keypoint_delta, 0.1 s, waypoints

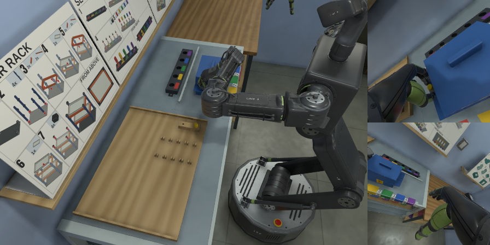R 461 611 1263, 0 100 0, -88 0 48, 96, tips 15 -12 123, 21 106 124, 4 106 125, -13 107 122, -28 104 102. L 123 869 995, 3 100 2, 98 -3 -21, 26, tips 15 -27 124, 24 -68 125, 6 -67 125, -10 -41 61, -22 -41 55. Base. Camera 1778, 0 75 66, 100 0 0

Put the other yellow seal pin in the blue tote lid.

R500500500500500500500500500 L501477500503501499494500501t500501500i500500500m500500500r500502504l501501504 B500500500
